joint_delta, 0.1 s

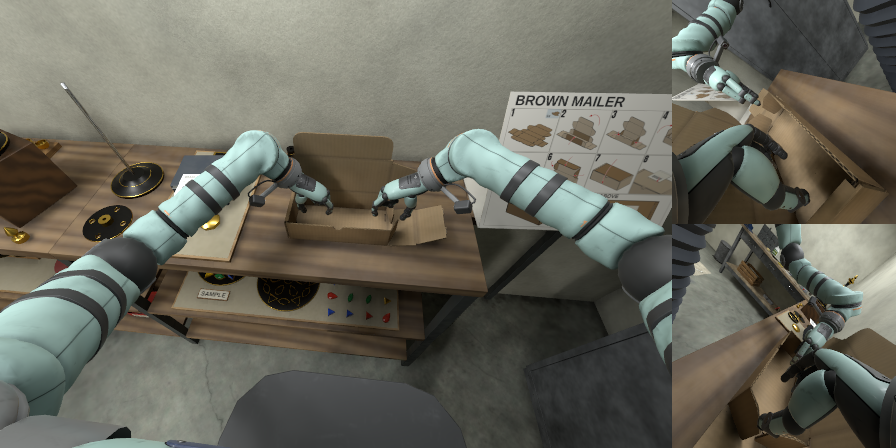R joints 59 40 -55 81 119 -70 -34, 500 -64 84, 0 11 -99, 0 99 11, 31, tips 13 9 105, 13 69 105, 5 37 63. L joints 46 30 -34 78 99 -86 -35, 524 102 47, 14 1 -99, 0 100 1, 29, tips 12 -10 105, 13 -67 105, 6 -36 62. Torso joints 307. Base. Head 6 50. Camera 104 7 577, 59 7 -81, 10 -99 -1

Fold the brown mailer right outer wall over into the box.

R497497501492501499492501t500500500i500500500m500500500 L483476497464472531455499t500500500i500500500m500500500 B500500500
